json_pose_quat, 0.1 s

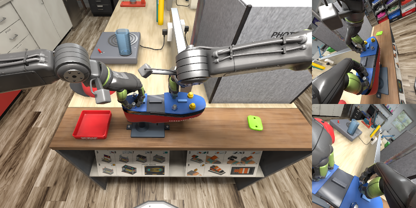R 475 -63 1006, 4 0 -100, 100 -2 4, 11, tips 14 33 124, 25 60 126, 7 60 125, -10 40 62, -21 40 55. L 422 75 1006, 1 -3 -100, -56 83 -3, 12, tips 15 -34 124, 24 -61 125, 7 -62 125, -10 -40 62, -21 -39 56. Base. Head 0 50. Camera 99 1 1392, 64 0 -77, 0 -100 0
{"right": {"position": [0.475, -0.063, 1.006], "rotation": [0.015, 0.713, 0.701, 0.013], "gripper": 0.011, "thumb": [0.014, 0.033, 0.124], "index": [0.025, 0.060, 0.126], "middle": [0.007, 0.060, 0.125], "ring": [-0.010, 0.040, 0.062], "little": [-0.021, 0.040, 0.055]}, "left": {"position": [0.422, 0.075, 1.006], "rotation": [0.002, -0.292, 0.956, -0.016], "gripper": 0.012, "thumb": [0.015, -0.034, 0.124], "index": [0.024, -0.061, 0.125], "middle": [0.007, -0.062, 0.125], "ring": [-0.010, -0.040, 0.062], "little": [-0.021, -0.039, 0.056]}, "base": [0.000, 0.000, 0.000], "head": [-0.001, 0.872]}

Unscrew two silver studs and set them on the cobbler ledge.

{"right": {"position": [0.477, -0.064, 1.005], "rotation": [0.012, 0.584, 0.811, 0.015], "gripper": 0.000, "thumb": [0.017, 0.052, 0.118], "index": [0.022, 0.049, 0.123], "middle": [0.005, 0.053, 0.122], "ring": [-0.010, 0.040, 0.059], "little": [-0.021, 0.039, 0.054]}, "left": {"position": [0.423, 0.075, 1.005], "rotation": [0.000, -0.457, 0.889, -0.014], "gripper": 0.000, "thumb": [0.017, -0.046, 0.120], "index": [0.023, -0.054, 0.123], "middle": [0.006, -0.055, 0.122], "ring": [-0.010, -0.040, 0.059], "little": [-0.020, -0.040, 0.054]}, "base": [0.000, 0.000, 0.001]}
